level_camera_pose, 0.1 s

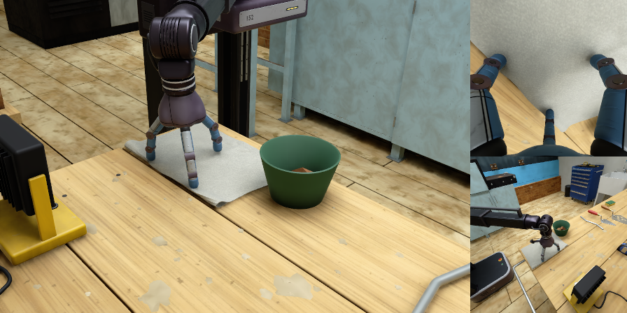R -89 503 888, 5 100 5, 95 -3 -32, 138, tips 0 -77 146, 66 38 146, -65 41 146. Camera 1369, 0 49 87, 100 -1 0
R478626472505600505595497468138t500500500i500500500m500500500

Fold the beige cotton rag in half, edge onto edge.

R477624471505600505595496468137t500501500m499497501
